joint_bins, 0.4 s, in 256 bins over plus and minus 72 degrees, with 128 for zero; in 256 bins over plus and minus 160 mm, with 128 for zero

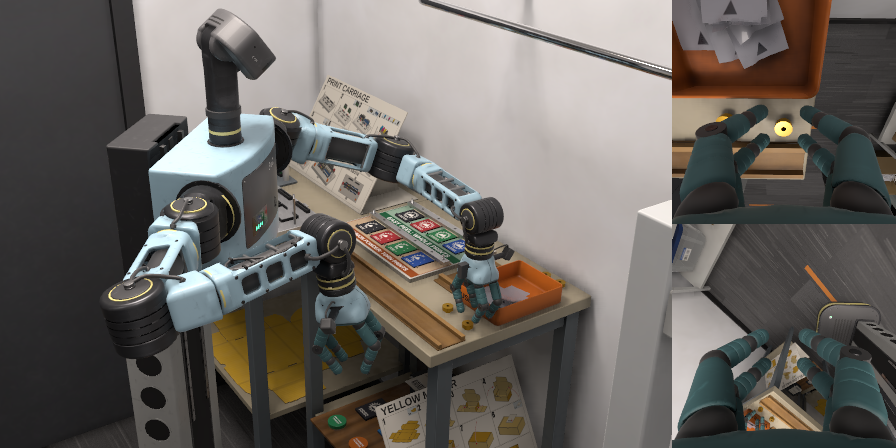R joints 89 88 -79 137 90 -90 -131, 364 -299 191, 17 0 -98, -98 0 -17, 30, tips 19 -23 131, 19 23 131, -19 23 131, -19 -23 131. L joints 67 34 -77 83 -109 88 2, 522 161 30, 0 0 -100, 70 -71 -1, 32, tips 18 24 131, 19 -24 131, -19 -24 131, -19 24 131. Torso joints 737. Base. Camera 636 -1456 1018, -22 87 -44, 97 24 -2

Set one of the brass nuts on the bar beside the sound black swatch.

128 128 128 128 128 128 128 69 128 128 128 128 128 128 128 128 128 128 128 128 125 127 127 125 126 124 127 74 128 128 128 128 128 128 128 128 128 128 128 128 128 128 128 128
